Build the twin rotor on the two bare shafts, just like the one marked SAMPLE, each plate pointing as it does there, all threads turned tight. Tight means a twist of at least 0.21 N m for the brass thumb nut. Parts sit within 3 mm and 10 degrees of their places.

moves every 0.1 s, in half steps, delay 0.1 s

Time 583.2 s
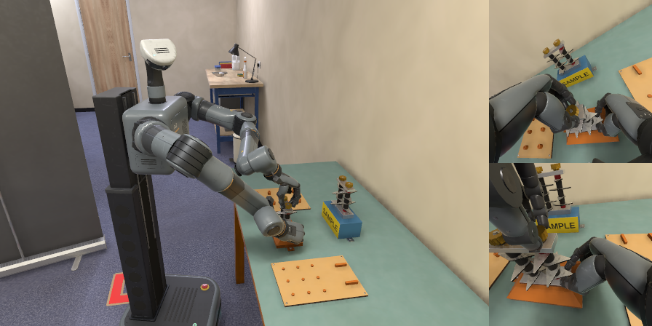C523 R537671494490574567599514500006t520530624i525560624m506544573r487540565e464568432 L538643498500600500411500454023t516472624i525434625m506433625r487460567e499592577

Lt502481494i499510497m500510496r500500497
Lt503476491i499512496m500513495
Li499512496r500500497
Lt503476491i499513496m500513495r500500497
Lr500500497
L503502500500506500500t502477492r500500497
L503502500500540500500r500500497e515482541
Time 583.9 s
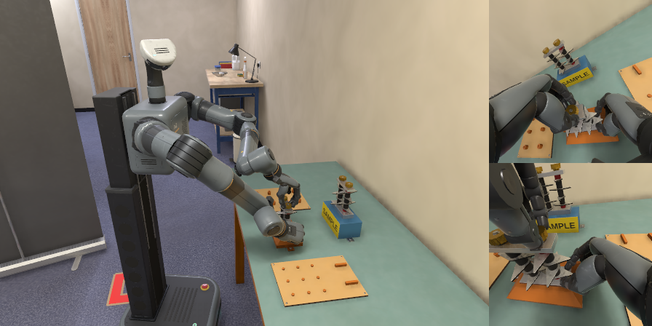C523 R537671494490574567599514500006t520530624i525560624m506544573r487540565e464568432 L537643498500600500411500454019t517470623i525435625m506434624r487460561e499592577

L500502500500578500500
L500502500500594500500r500499497
L502502501499596502500t503474491i499514496m500514495
L502502501499598502500t503472489i499515495m500516494
L500502500498598499500t504469487i499517494m500517493r500499499
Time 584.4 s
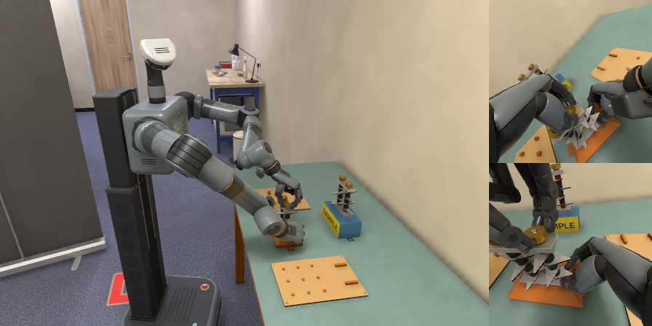C523 R537671494490574566599514500006t520530624i525560624m506544573r487540565e464568432 L537643499500600501404500527019t517470623i525435625m506434624r487459557e503588598

L502502501497598500500t504470487i499516494e503480557
L502502501499594502500t504471488i499515495r500499499
L504502501499588502500
L504502501499582502500
L504502501499578502500t503472489i499514496m500516494r500499500
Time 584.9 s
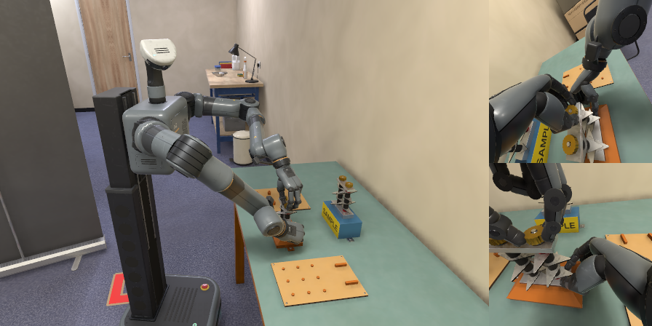C523 R537671494490574566599514500006t520530624i525560624m506544573r487540565e464568432 L537644499500600500460500592018t517470623i525436624m506434624r486458556e504581607

L506502499500576500500
L506502499500578500500t502474490i499513496m500515494
L506502499500586500500t501475490m500514494
L506502499500592503500t501476491i499512496m500513494
L507502498500588503500t500477492i499511496m500513495e487502396
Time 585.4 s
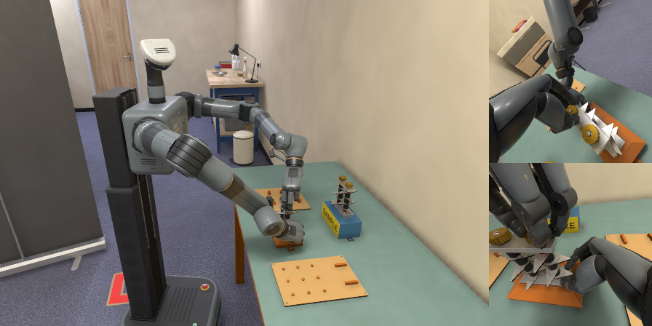C523 R537671494490574566599514500006t520530624i525561624m506544573r487540565e464568432 L537644500501600500535500594018t519470623i525436625m506435624r486457556e503586594

L505502497500584500500t499478492m500512495
L501502498502562501500t498481493i499512496m500509496
L499502502502530501500t498479492i499513496m500509496
Lt499476491i499514496m500510496
Lt499472489i499516495m500511495
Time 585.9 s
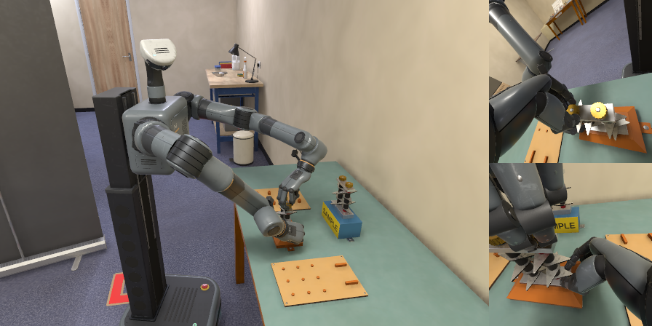C523 R537671494490574567599514500006t520530624i525560624m506544573r487540565e464568432 L538644499500600499577500563019t518470623i525434624m506437624r486457556e500585575

Lt500471488m500513494
Lt500485496i499508498m500507498
L500500500502498501500t501500500i500499500m500501500
Lt500501500m500499500
L502502501502498501500t500501500i500498500m500498500
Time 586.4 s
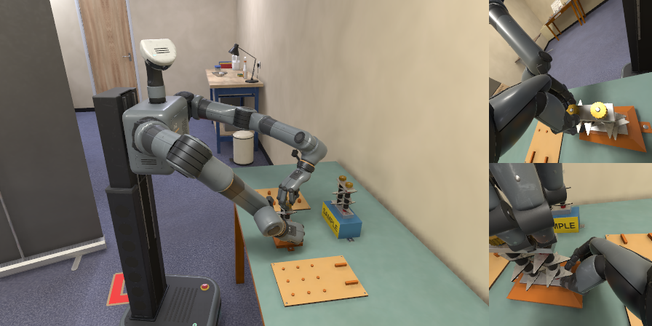C523 R537671494490574567599514500006t520530624i525560624m506544573r487540565e464568432 L538644499500600499577500564021t519472623i525433625m506436624r486457556e500585576

L502502501503480500500t500501500i500498500m500498500
L502502501501446498500t500502500i500497500m500497500e525500586
L502502501500424500500t499505500i500496500m500495500r500502504
L499502502499418502500t499505500r500503506
L498502499499418502500t499503500m500497500r500503507e509474580
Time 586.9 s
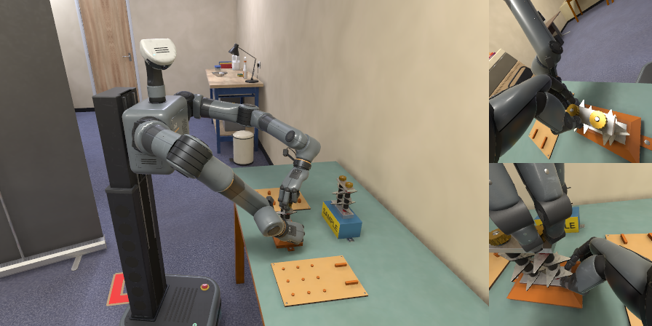C523 R537671494490574566599514500006t520530624i525560624m506544573r487540565e464568432 L538644500501600501544499590029t518476623i526429625m506431624r487458558e504584595

L500502497499420502500r500501506
L500502497499434502500m500499500r500500504
L500502500499464502500
L503502500r500500501
Lr500500501
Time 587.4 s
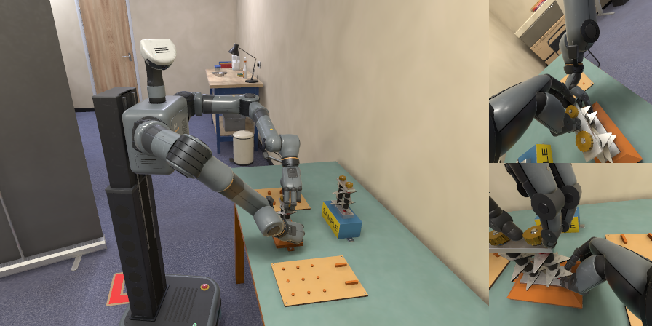C523 R537671494490574567599514500006t520530624i525560624m506544573r487540565e464568432 L537644499500600500491500600033t517478623i526428625m506429624r487460566e504577604

hold
L503502500496502499500t499496500i500505500m500504500
L506502502490504500500t499490500i499510500m500510500
L509502505487504500500t500498500i500502500m500501500
Lt501487497i500506498m500506498r500500499
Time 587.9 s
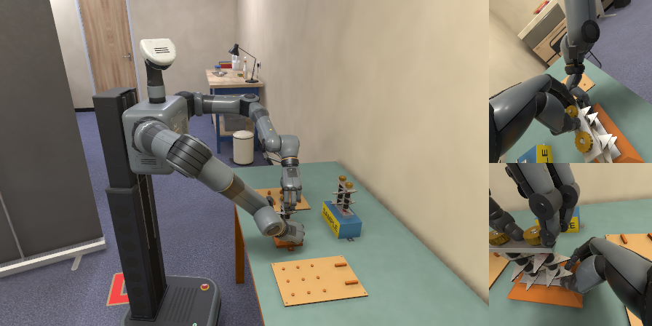C523 R537671494490574567599514500006t520530624i525560624m506544573r487540565e464568432 L538644499500600495493505600023t517473624i525434625m506434625r487460567e504579607

Lt502475492i499512496m500510495r500500497
Lt503466485i498519493m500517492
Lm500515494r500500497
Lt503467485i498519493m500516493r500500497
Lt503468486r500500497
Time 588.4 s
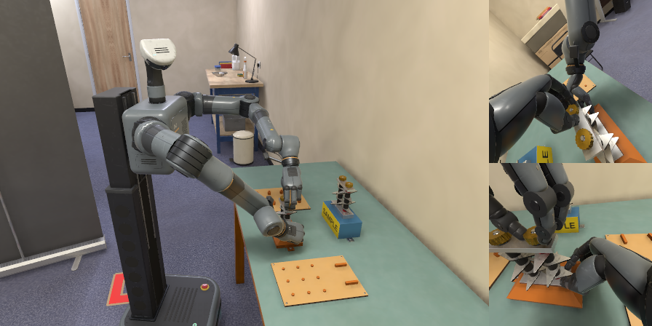C523 R537671494490574566599514500006t520530624i525560624m506544573r487540565e464568432 L538644500500600494493506600019t517469623i525434624m506435623r487460563e504579607

Lr500500497
Lr500500497
hold
L504502498500504500500m500515494r500499498
L504502498500516500500
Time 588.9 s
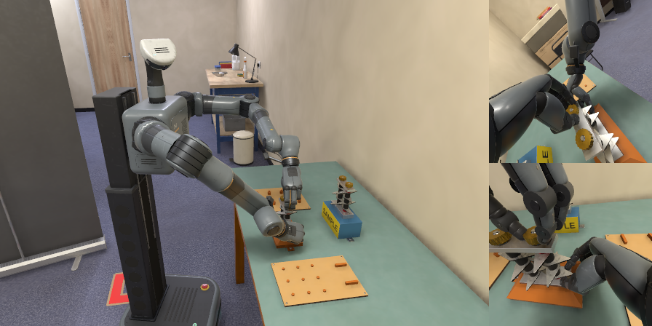C523 R537671494490574566599514500006t520530624i525560624m506544573r487540565e464568432 L538644500500600494494506600019t517470623i525434624m506435623r487460559e504580607

L504502498498528499500
L504502498498534499500r500499499e500516482
L504502498500536500500
L504502498500536500500
L503502497499536502500t502469486m500513494r500499499
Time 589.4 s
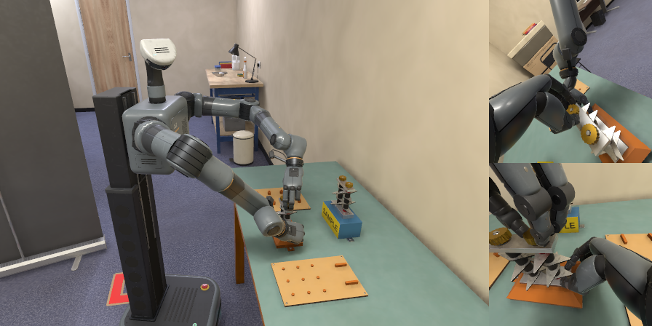C523 R537671494490574567599514500006t520530624i525560624m506544573r487540565e464568432 L538644500499600493520507598018t517470623i525434624m506436624r487458557e504584601

L501502498499536502500t502469487
L501500498500536500500t503470487m500512495
L503500497502538501500m500513494
L503500497500536500500t504470486i498519493m500515493
L503500497500536500500
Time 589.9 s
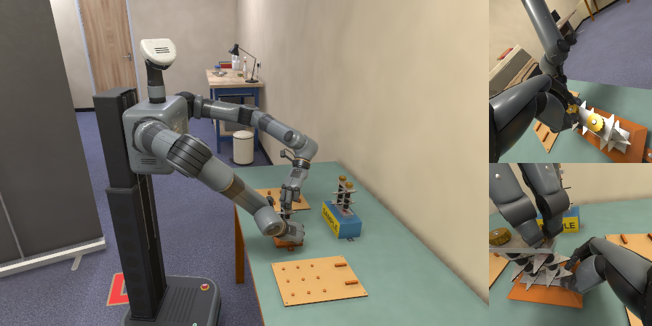C523 R537671494490574566599514500006t520530624i525560624m506544573r487540565e464568432 L538644500496600494552507585013t517467622i525436624m506438623r486457556e503587590

L503500497500536500500
L503500497500536500500
L501502498500530500500
L501502498500516500500
Lt501468486m500514494
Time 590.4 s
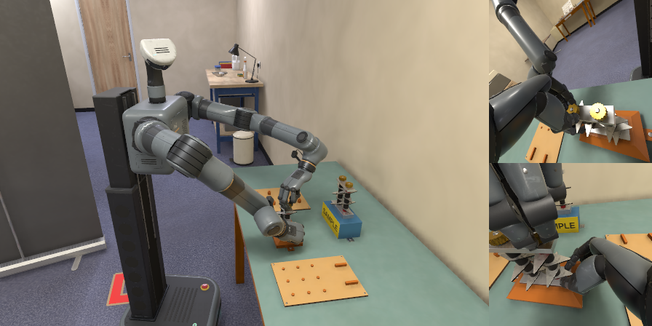C523 R537671494490574567599514500006t520530624i525560624m506544573r487540565e464568432 L538644499495600495574507566016t518468623i525435624m506438624r486457556e500586575

hold
hold
L500502500507498495500t500479493i499513496m500509496
L497500500510496490500t500496499i500502500m500502499e509488520
L497500500506498492500t501500500i500499500m500500499
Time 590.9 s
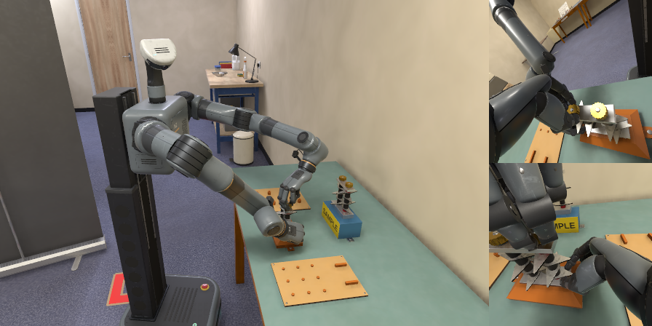C523 R537671494490574567599514500006t520530624i525560624m506544573r487540565e464568432 L538644499498600498574503567018t517470623i525435624m506437624r486457556e500585577

L502502501503494497500t501500499i500498500m500499499
L503502503501462498500t501500499i500497500m500499500
L502502501502428501500t501500499i500497500m500498500
L500500503499414502500t500505500i501494500m500493500r500501503e518482603
L502500501499416502500t500506500i500496500m500493500r500501505
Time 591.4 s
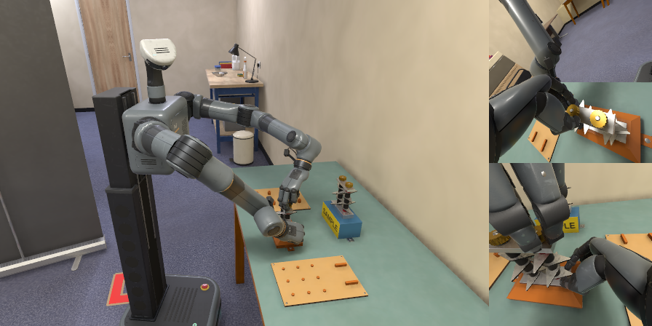C523 R537671494490574567599514500006t520530624i525560624m506544573r487540565e464568432 L538644499501600501546499589025t518474623i526431625m506434624r486457556e504583594

L500502500499448502500t499505500i500498500m500494500r500501505
L500502497497482500500t499502500m500498500r500501506
Lr500501505
Lm500501500r500501504
hold
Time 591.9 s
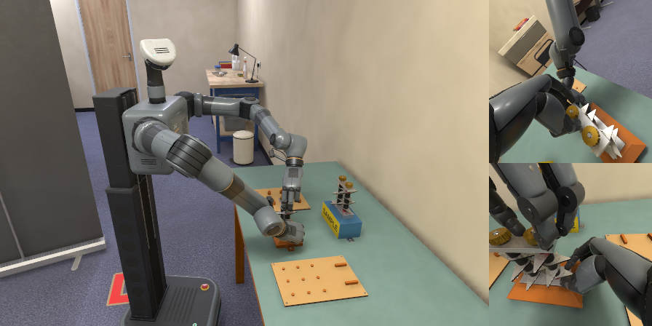C523 R537671494490574567599514500006t520530624i525560624m506544573r487540565e464568432 L537644499501600500516500599035t517479623i526428625m506427624r487459565e504580601

Lr500500501
L504502501496500502500t500495500i499505500m500504500r500500501
L506504502489502504500t500490500i499511500m500510500
L507504504487504503500t500490500i499511500m500511500
Lt500491500i499505500m500505500
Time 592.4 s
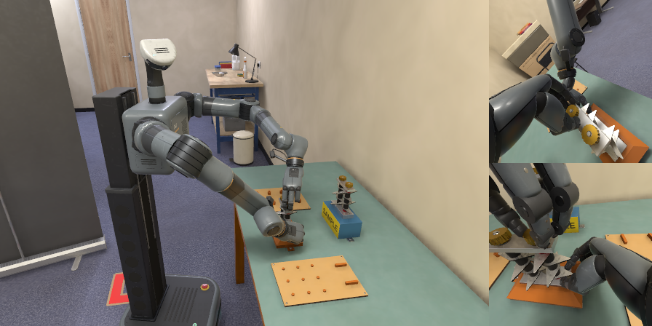C523 R537671494490574567599514500006t520530624i525560624m506544573r487540565e464568432 L538644499499600494518506598022t517473623i525435625m506435625r487460567e504583603

Lt500496499i500504499m500502499
Lt502482494i499511496m500508496r500500498
Lt503470487i499518493m500515492r500500497
Lt504467485i498520492m500517491
Lt504466485i498521492m500518492r500500497
Lr500500497
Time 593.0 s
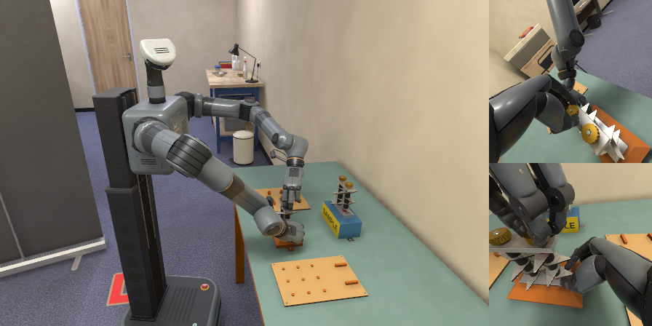C523 R537671494490574567599514500006t520530624i525561624m506544573r487540565e464568432 L538644500499600493518507598018t516470623i525435625m506436624r487460564e504583603

hold
Lr500500497
L506502499500506500500
L506502499500520500500
L506502499500530500500r500499497
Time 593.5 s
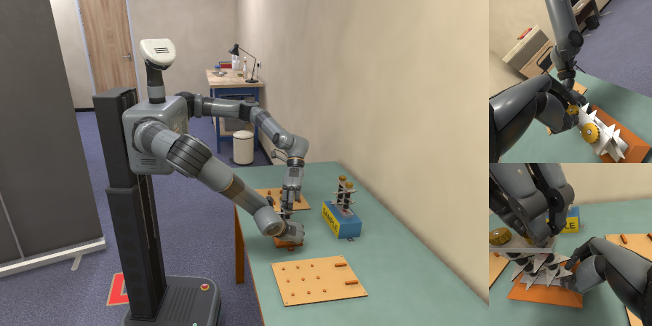C523 R537671494490574567599514500006t520530624i525561624m506544573r487540565e464568432 L538644500499600493525507597018t517470623i525435625m506436624r487459560e504584601

L506502499500534500500
L504502498500536500500
L504502498499538502500
L504502498499538502500i498522492r500499499
L504502498500538500500
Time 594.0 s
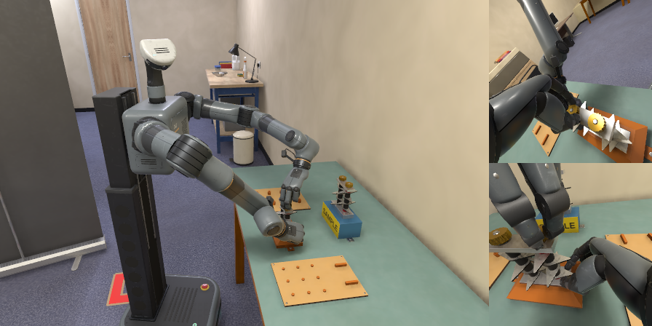C523 R537671494490574566599514500006t520530624i525560624m506544573r487540565e464568432 L538644499496600494555507583017t520470623i525435625m506438624r487458557e503587589

L503502500500538500500
L503502500500538500500t499467486m500515493
L503502500500528500500
L503502500500514500500
Lt498468486i498522492m500514493
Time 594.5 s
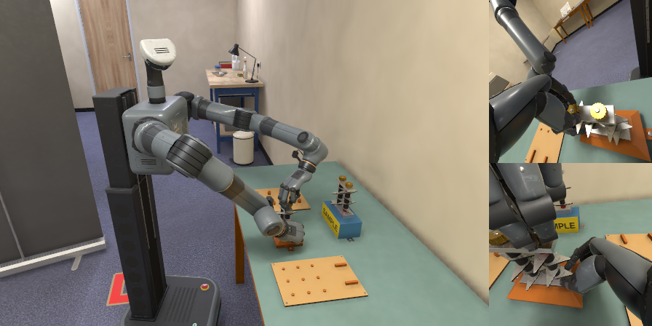C523 R537671494490574567599514500006t520530624i525560624m506544573r487540565e464568432 L538644499495600495575507566017t521470623i525435625m506438624r486458556e500586575

hold
Lt497469487i498521492
L502502501503500497500t498484495i499511497m500507497
L499500502509498492500t501500500i500501500m500501500e507488516
L499498502509498492500t501501500i500499500m500499500
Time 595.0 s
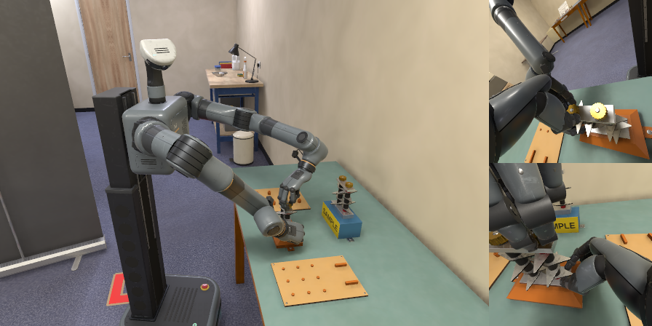C523 R537671494490574567599514500006t520530624i525560624m506544573r487540565e464568432 L538644499498600498574503567019t520471623i525435625m506437624r486458556e500585577

Lt501501500i500498500m500499500
R498508499 L502500501t500501500i500498500m500498500
R498498499 L502502501500500500500t500502500i500497500m500498500
R500486490 L499490507t499508500i501493500m500492500r500501504
R503472474t498499500 L493466521t498511500i501490499m500486499r500502506
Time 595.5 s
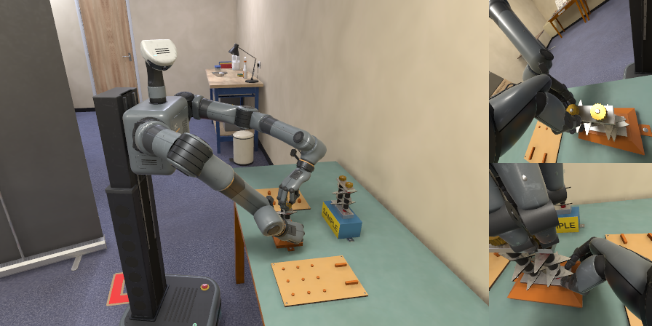C523 R537670493489574566599514500007t518531624i525563624m506544573r487540565e463567432 L538643500500600500574500567028t520475623i526430625m506431625r487458557e501584579

R501456454498500499500t499498500i500501501m500500502r500500502 L488458534500490500500t497509500m500487498r500502508
R499440435 L483472548500476500500m500493499
R496428429490496497500 L480488559500468500500i500499500m500500501r500500504e511490613
R490426440478490492500 L479494560499466502500m500503501e501486612
R488424451471488489500 L479492560499466502500r500500502
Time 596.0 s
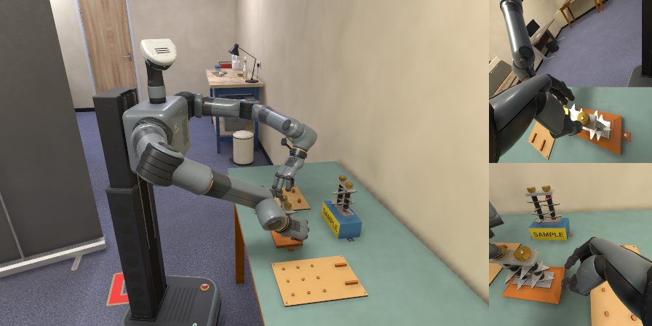C523 R537654477490580559599510502009t517529624i525564625m506544575r487540567e445566423 L534636513501600500558500582046t517484623i526422625m506421625r487460566e504580605

R483426452469486490500 L479492560500464503500
R481424451469486490500 L479490560500464500500
R482428449468486489500 L478494557500466500500
R484434456471488491500 L478494557502466501500
R487448466477490494500 L480492559500466503500
